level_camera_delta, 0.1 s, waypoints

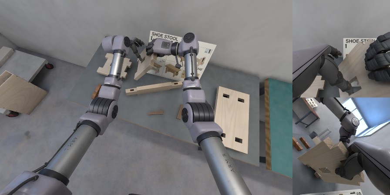R 27 554 484, -47 80 38, -85 -52 4, 18, tips 16 28 124, 22 61 126, 5 61 125, -12 60 122, -31 59 109. L -33 596 542, 59 81 -4, -5 -1 -100, 96, tips 15 12 123, 26 -106 124, 5 -106 125, -16 -107 122, -39 -100 104. Base. Camera 831, 0 93 36, 100 0 0

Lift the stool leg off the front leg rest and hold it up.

R511488486498500501486t502532487i499482494m500492497r500496498l500498499 L444506482501497513499t500500501i500500500m500500500r500501500l500499499 B500500500
